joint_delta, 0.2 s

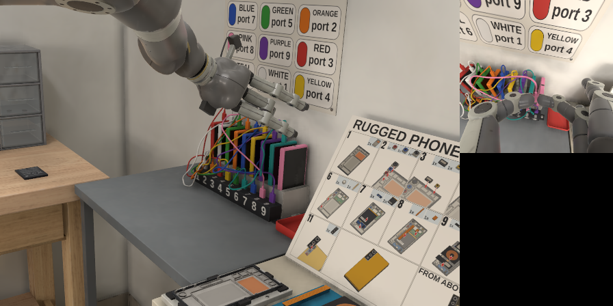R joints 87 84 73 122 39 -56 4, 672 -266 241, 81 -23 -53, -23 -97 8, 4, tips 0 -16 159, 30 95 177, 0 12 161, -30 94 176. Torso joints 914. Base. Camera -263 -810 473, 80 53 -29, 56 -83 4

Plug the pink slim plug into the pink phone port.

R449531509438496453533496t500516489i500500500m500476483r500500500 T497 B500500500
